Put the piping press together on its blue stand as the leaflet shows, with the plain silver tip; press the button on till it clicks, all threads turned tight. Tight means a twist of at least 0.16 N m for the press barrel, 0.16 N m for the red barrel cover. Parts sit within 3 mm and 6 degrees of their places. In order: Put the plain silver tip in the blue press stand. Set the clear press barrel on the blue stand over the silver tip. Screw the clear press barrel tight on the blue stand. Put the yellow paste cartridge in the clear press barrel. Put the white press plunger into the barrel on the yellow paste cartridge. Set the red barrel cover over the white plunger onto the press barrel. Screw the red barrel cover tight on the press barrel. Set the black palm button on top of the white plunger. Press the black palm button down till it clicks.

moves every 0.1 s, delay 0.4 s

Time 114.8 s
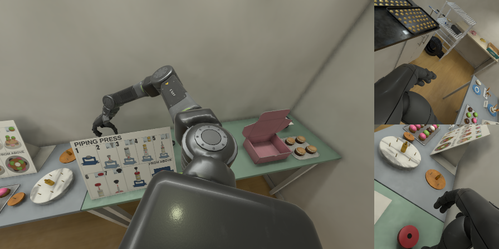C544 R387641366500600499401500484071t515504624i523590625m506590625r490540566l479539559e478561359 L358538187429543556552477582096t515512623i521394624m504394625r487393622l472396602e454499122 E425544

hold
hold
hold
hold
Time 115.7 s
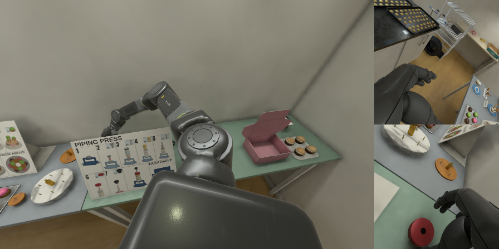C544 R387657366500600499401499484071t515504624i523590625m506590625r490540566l479539559e476571357 L358538187429543556552477582096t515512623i521394624m504394625r487393622l472396602e454499122 E425544

R501517500t500504500i500497500m500497500
R500509499t500509500i500491500m500492500
R500505499t500503500i500499500m500499500
Rt500509500i500496500m500496500r500500499l500501499
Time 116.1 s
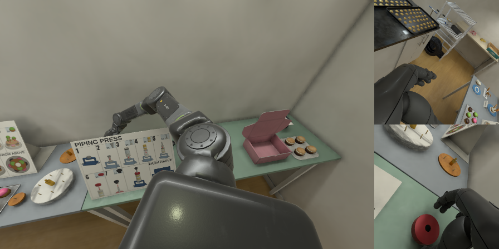C544 R387665367501600500401501484071t515504624i523590625m506590625r490540566l479539559e473577354 L358538187429543556552477582096t515512623i521394624m504394625r487393622l472396602e454499122 E425544

Rt500503500i500496500m500496500r499500500l500501500
Rt500504500l500500501
Rt500499500i501500500m500495500r500500501
Rt500508500i500498500m500498500r501500500l500500499
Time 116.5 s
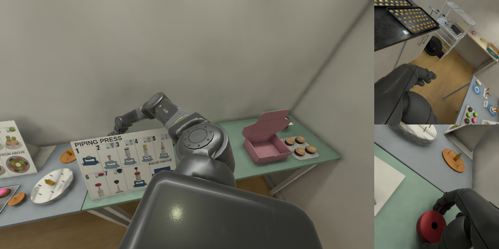C544 R387669367501600500401501484061t515510624i523586625m506586625r490540566l479539559e472580352 L358538187429543556552477582096t515512623i521394624m504394625r487393622l472396602e454499122 E425544

Rt501517498i500494500m500495499r500500497l500500497
Rt502524496i499489499m500492498l501500497
Rt501521496m500490498r500500497l501501497
Rt501521496i499487499m500488498r500500497
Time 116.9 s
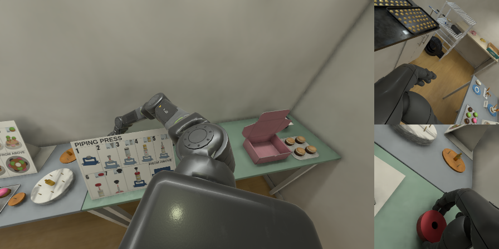C544 R387669367500600500401500484055t515512624i524583625m506582625r490540566l479539560e472580352 L358538187429543556552477582096t515512623i521394624m504394625r487393622l472396602e454499122 E425544

R501495500l500500498
R501488501r500500497l500500498
R500475503e504481508
R500461505t502522496r500501497l500501498e507470511
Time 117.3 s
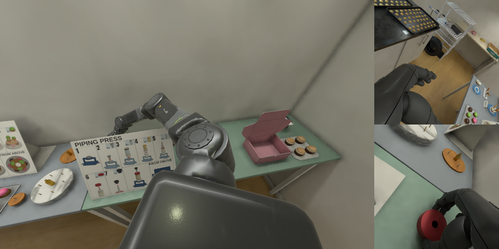C544 R387669367500600500401500484052t515515624i524583625m506582625r490540562l479540556e472580352 L358538187429543556552477582096t515512623i521394624m504394625r487393622l472396602e454499122 E425544

R500449505500499500500e510465512
R500441504500498500500e512466512
R500439502499497500500r500501498l500501498e514466509
R501439501499496500500
